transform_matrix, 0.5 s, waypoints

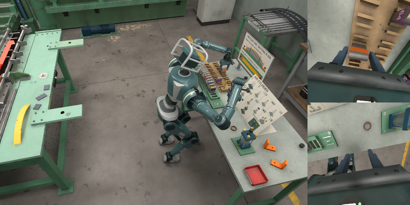R 291 -321 1091, -1 0 -100, 0 -100 0, 54. L 557 259 917, 0 0 -100, -100 0 0, 64. Base. Camera -487 -1217 2229, 14 67 -73, 98 -22 -1
right matrix: 1.000 0.000 -0.007 0.291 0.000 -1.000 -0.003 -0.321 -0.007 0.003 -1.000 1.091; gripper: 0.054
left matrix: -0.005 -1.000 0.004 0.557 -1.000 0.005 0.003 0.259 -0.003 -0.004 -1.000 0.917; gripper: 0.064
base: 0.000 0.000 0.000

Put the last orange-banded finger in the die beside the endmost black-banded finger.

left matrix: -0.004 -1.000 0.006 0.558 -1.000 0.004 0.003 0.258 -0.003 -0.006 -1.000 0.909; gripper: 0.024
